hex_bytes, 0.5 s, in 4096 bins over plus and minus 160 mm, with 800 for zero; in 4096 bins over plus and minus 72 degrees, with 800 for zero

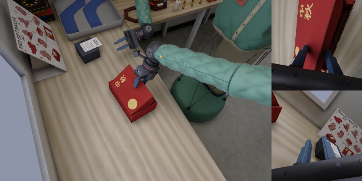R -66 798 747, -83 6 -56, -39 -77 50, 27. L 58 765 470, -28 94 -18, 80 33 50, 45. Base. Camera 1694, 4 87 49, 100 -5 0

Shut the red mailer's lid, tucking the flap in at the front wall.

5079588788477F05DDC0A7FC8DD8EF9878027FB9F2800800800
